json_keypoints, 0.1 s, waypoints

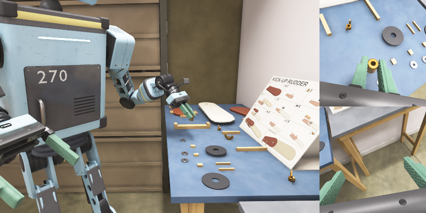R 449 -220 165, 74 35 -58, 43 -90 1, 110. L 345 409 108, 72 1 -70, 3 -100 1, 19. Base. Camera 789 -320 348, -64 74 -23, 76 65 -2
{"right": {"points": [360.6, -261.6, 234.5, 421.5, -161.1, 165.0, 477.2, -278.6, 165.8]}, "left": {"points": [259.2, 407.7, 191.2, 345.9, 389.5, 107.9, 344.8, 428.2, 107.4]}, "base": [0.0, 0.0, 0.000]}

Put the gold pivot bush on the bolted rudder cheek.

{"right": {"points": [360.5, -260.8, 233.6, 421.5, -160.5, 164.0, 477.1, -277.9, 164.9]}, "left": {"points": [178.0, 477.3, 191.2, 264.2, 492.8, 108.5, 258.5, 512.3, 108.6]}, "base": [0.1, 0.0, 0.000]}
